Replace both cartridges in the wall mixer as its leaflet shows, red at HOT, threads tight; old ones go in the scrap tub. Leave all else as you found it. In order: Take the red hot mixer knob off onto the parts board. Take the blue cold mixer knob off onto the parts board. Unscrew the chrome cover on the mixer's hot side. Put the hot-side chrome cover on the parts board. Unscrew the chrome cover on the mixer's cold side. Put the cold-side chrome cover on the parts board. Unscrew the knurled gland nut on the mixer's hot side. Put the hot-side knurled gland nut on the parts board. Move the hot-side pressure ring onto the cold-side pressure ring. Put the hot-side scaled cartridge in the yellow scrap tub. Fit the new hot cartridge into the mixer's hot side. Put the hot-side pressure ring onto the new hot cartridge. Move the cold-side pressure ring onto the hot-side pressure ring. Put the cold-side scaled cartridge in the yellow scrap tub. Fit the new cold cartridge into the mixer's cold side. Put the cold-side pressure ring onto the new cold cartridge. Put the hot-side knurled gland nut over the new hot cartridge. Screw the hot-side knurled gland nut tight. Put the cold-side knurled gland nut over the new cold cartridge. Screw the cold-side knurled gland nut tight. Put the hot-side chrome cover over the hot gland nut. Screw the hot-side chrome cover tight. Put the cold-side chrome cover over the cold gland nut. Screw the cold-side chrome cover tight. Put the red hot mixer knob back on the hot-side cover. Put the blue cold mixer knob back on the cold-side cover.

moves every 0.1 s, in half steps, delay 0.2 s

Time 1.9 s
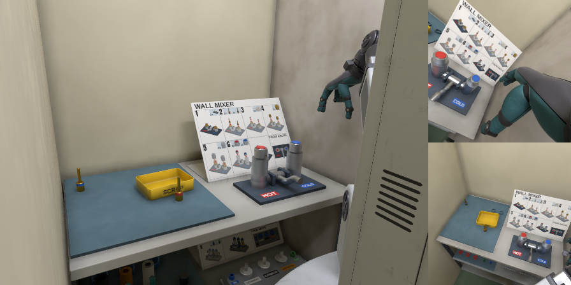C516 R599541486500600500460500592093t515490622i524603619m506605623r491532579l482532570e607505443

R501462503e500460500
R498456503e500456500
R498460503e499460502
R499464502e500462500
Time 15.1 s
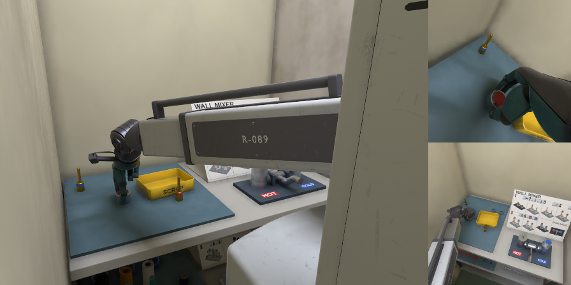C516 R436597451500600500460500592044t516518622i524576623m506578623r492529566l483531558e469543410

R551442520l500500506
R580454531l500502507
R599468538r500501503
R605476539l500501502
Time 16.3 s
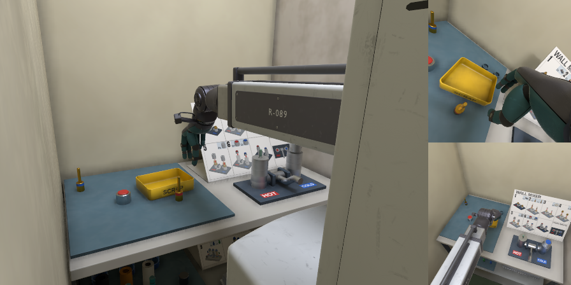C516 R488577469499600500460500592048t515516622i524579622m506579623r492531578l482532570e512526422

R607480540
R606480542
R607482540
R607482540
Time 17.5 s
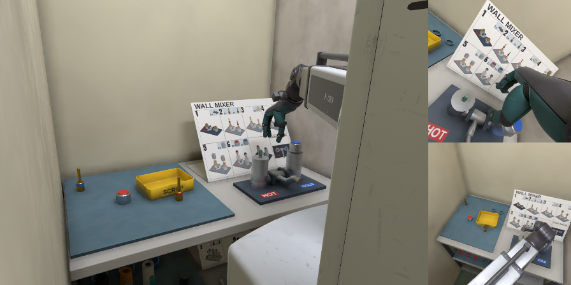C516 R556565493499600500460500591048t515516622i524579622m506579623r492531578l482532570e566516443

R570504527
R543512517
R518512509
hold
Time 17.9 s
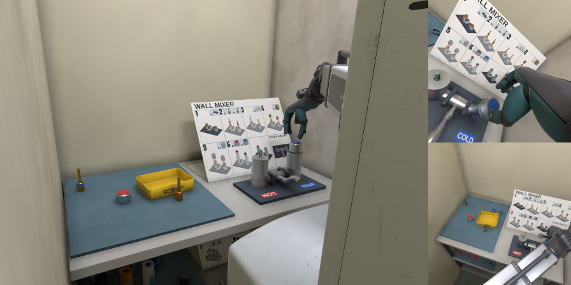C516 R574565499499600500460500591048t515516622i524579622m506579623r492531578l482532570e584516451

hold
R499500502
R500502500
R500512500
R499524497t500501500i500498501m500498500
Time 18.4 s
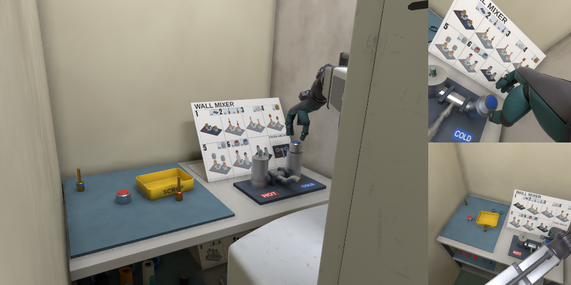C516 R575565500500600500460500592048t515516622i524579622m506579623r492531578l482532570e584516451

R498532499t501500500i500500501m500499500
R500534500t500505499i499497500m500497499r500500499l501500500
R499528502t500501500i500498500m500499500r499500500l500500501
R499520502t500503500i500500499m500497500r499500500
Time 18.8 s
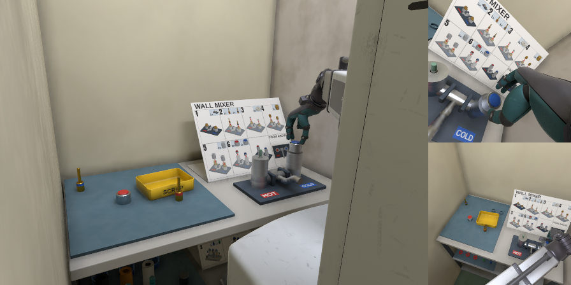C516 R575571499500600500460500592047t515516622i524578623m506578623r492531578l482532570e584521451

R499510502t500498500i500499500m500501500r500499500l500500501
Rt500504500i500496500m500498500r500500499l501500500
R500502500t499500500i500499500m500499500r500500499
Rt500504500i500496500m500496500
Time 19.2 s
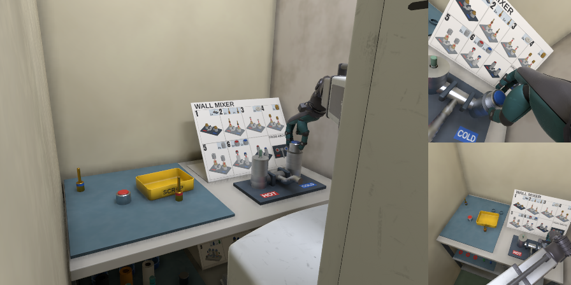C516 R575574499500600500460500592043t515518622i524577623m506577623r491531579l481532571e584523451

Rt500504500i500496500m500496500
Rm500496500
Rt500501500i500499500m501500500
Rt500505499i500498500m500499500r500500498
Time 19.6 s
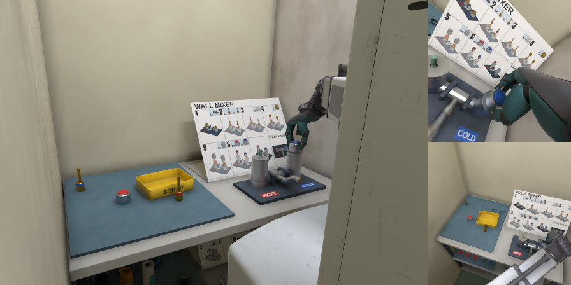C516 R575574499500600500460500592037t515521622i524573623m506573623r491531578l482532570e584524451

R499500502t501510498i499496499m500496499r501499496l501500497
Rt501512497i499494499m500494498l502499496
Rr500499496
Rt501513497i499492499m500493498r500499496l502500496
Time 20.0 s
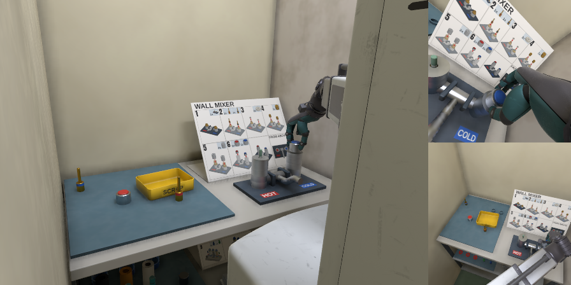C516 R575574499500600500460500592035t515522622i524572623m506573623r492531576l482532569e584524451

Rr500499496l501499496
R499490502r500499496
R499474502t501514497r500499496l501499496
R497456501500504500500r500499496l501500496
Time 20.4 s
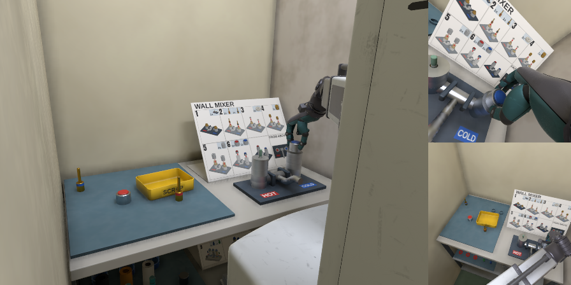C516 R575574499500600500460500592034t515523622i524571623m506572622r492530572l483531563e584523451

R496442500500508500500r500499496
R482442496500512500500r500499496
R462450486500516500500r500500496l500501498
R436468474500518500500
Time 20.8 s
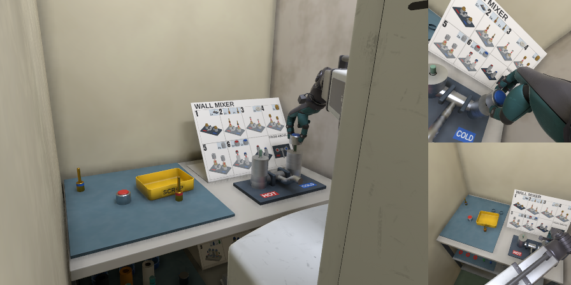C516 R574564499500600500463500593034t515523622i524571623m506572622r492529568l484530559e582514449

R413492462500520500500
R400508457500520500500t502514496r500500497
R398518456500518500500
R398522456500518500500
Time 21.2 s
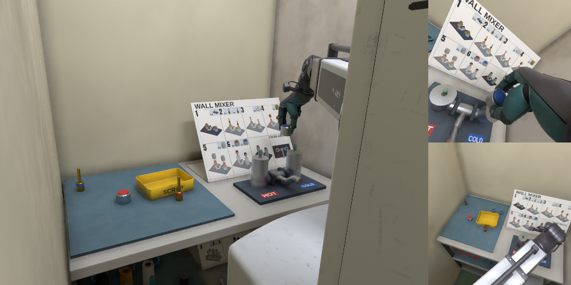C516 R562559494500600500475500597034t515523622i524571623m506572622r492529566l483531557e571511443

R398524456497518501500
R398524456499518502500
R400524457499520502500
R398524456499520502500
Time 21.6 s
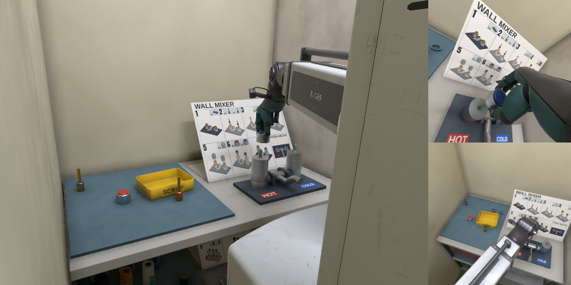C516 R541563484500600500488500599034t515523622i524571623m506572622r492529564l483531557e550514432

R400524457499518502500
R399524454500518500500
R401522451498518499500
R403524447497520501500
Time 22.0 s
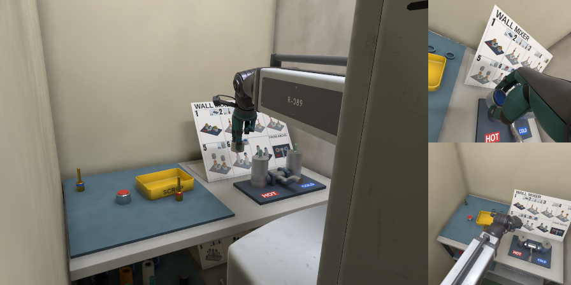C516 R520568475500600500503500600034t515523622i524571623m506572622r492529564l483531557e530519423

R406524447499520502500
R406524447499518502500
R407524445499518502500
R405524444497520501500
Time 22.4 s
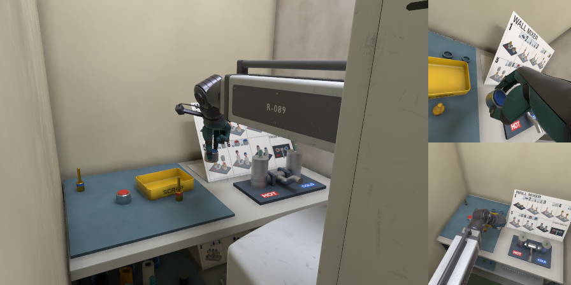C516 R499573464500600500517500599034t515523622i524571623m506572622r492529564l483531557e510523414

R405522444497520501500
R404522445499518502500
R406524447499518502500
R409526446497518501500
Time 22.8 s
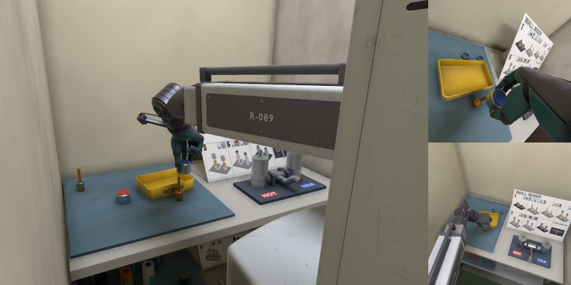C516 R479578452500600500531500595034t515523622i524571623m506572622r492529564l483531557e490526406

R409530446497518501500
R419542452497520501500
R433560461497520501500
R456568473499516502500
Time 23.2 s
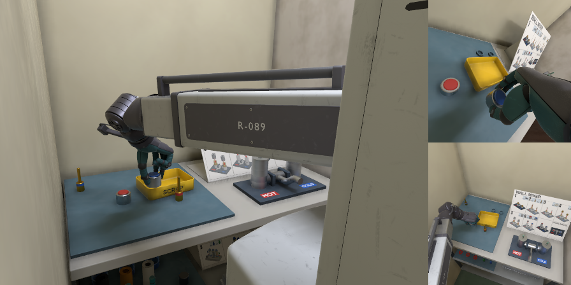C516 R456585439500600501545499589034t515523622i524571623m506572622r492529564l483531557e465533397

R480566487499514502500
R495550497497510501500
R502534501
R502518501
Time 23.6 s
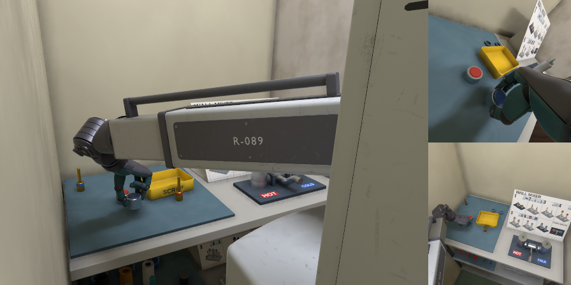C516 R448598434500600500556500583034t515523622i524571623m506572622r492529564l483531557e457544395

R501506503500500500500
R501502503
hold
hold
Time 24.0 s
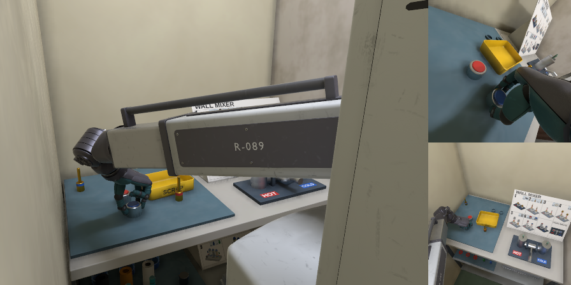C516 R448602433500600500557500582033t515523622i524571623m506572622r492529564l483531557e456546395

R501500503500500500500t501507499i500497500m500497500r500500499
Rt500500501i500501500m500501500r500500501
Rt500499500r499500500
Rr500500499
Rt500499499i500501500m500501500r500500499
R501496503
R501482503t500495500i500505500m500505500r500500501l500500501
R503464502500502500500t500498500i500502500m500502500r500500503l500500502
R509446505500512500500t500496500i500505500m500505500r499501504l499501504
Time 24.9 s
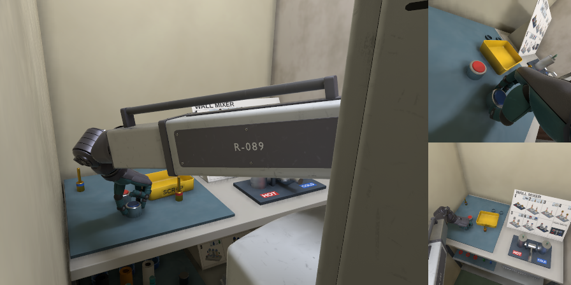C516 R448601433500600500557500582038t515520622i524573623m506574623r492529565l483531557e456545395

R519436512500524500500t500494500i500507500m500506500r499501506l500500508
R544440525500530500500t500491500i500510500m500510500l500500505
R570450539500530500500l500501508
R587462549498530499500t500495500r500501503
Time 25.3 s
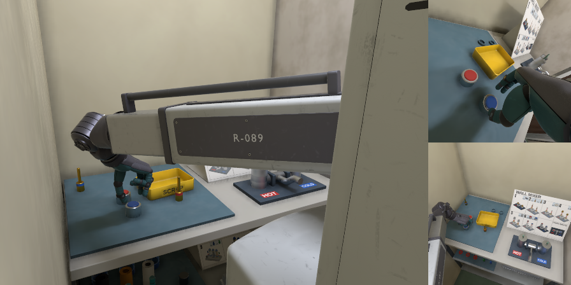C516 R451589435500600500566500575050t515515622i524580623m506580623r492529571l482531562e457535399

R594470553498530499500r500501503l500501506
R597476553500530500500r500501503
R597476553501530498500r500501503l500500503
R597476553501530498500
